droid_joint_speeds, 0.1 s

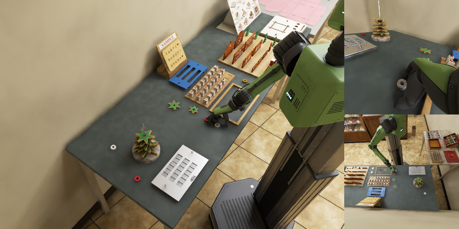R joints -47 33 99 -8 71, 222 -313 -2, 21 38 -90, 88 -48 0, 25, tips 16 19 106, 17 74 108, 6 44 74, -10 40 66. Torso joints 890. Base. Camera 668 526 1159, -15 -64 -76, -98 22 1

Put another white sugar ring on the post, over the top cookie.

[0.02, -0.05, -0.03, 0.00, -0.01, 0.76, 0.005, 0.041, 0.000, 0.005, -0.045, -0.005, 0.000, 0.000, 0.000, 0.000, 0.000, 0.000, 0.000, 0.000, 0.000, 0.00]
